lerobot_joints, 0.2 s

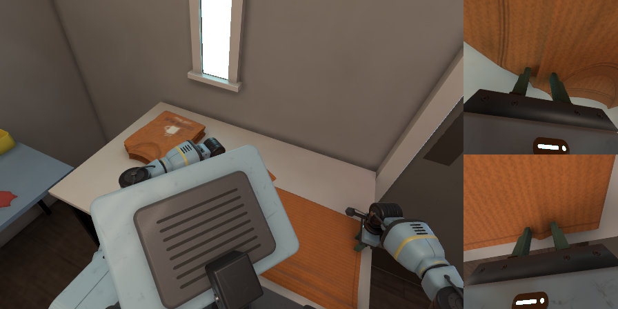R joints 128 40 -110 70 -80 76 -62, 629 -326 15, 1 1 -100, 100 0 1, 39. L joints 115 36 -84 67 84 -88 -60, 642 291 14, 0 0 -100, -100 0 0, 40. Torso joints 320. Base. Camera 14 -27 887, 67 26 -70, 41 -91 5
{"right_j1.pos": 128.3, "right_j2.pos": 40.0, "right_j3.pos": -109.6, "right_j4.pos": 70.2, "right_j5.pos": -80.1, "right_j6.pos": 75.9, "right_j7.pos": -61.8, "right_grip.pos": 36, "left_j1.pos": 114.7, "left_j2.pos": 35.9, "left_j3.pos": -84.5, "left_j4.pos": 66.9, "left_j5.pos": 83.7, "left_j6.pos": -87.8, "left_j7.pos": -59.5, "left_grip.pos": 36, "t1.pos": 320.2, "forward.pos": 0.0, "left.pos": 0.0, "turn_left.pos": 0.0}

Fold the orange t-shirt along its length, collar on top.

{"right_j1.pos": 128.1, "right_j2.pos": 40.5, "right_j3.pos": -109.8, "right_j4.pos": 71.1, "right_j5.pos": -80.4, "right_j6.pos": 75.5, "right_j7.pos": -61.4, "right_grip.pos": 32, "left_j1.pos": 114.2, "left_j2.pos": 36.3, "left_j3.pos": -84.6, "left_j4.pos": 67.6, "left_j5.pos": 83.5, "left_j6.pos": -87.4, "left_j7.pos": -59.2, "left_grip.pos": 31, "t1.pos": 319.8, "forward.pos": 0.0, "left.pos": -0.1, "turn_left.pos": 0.0}
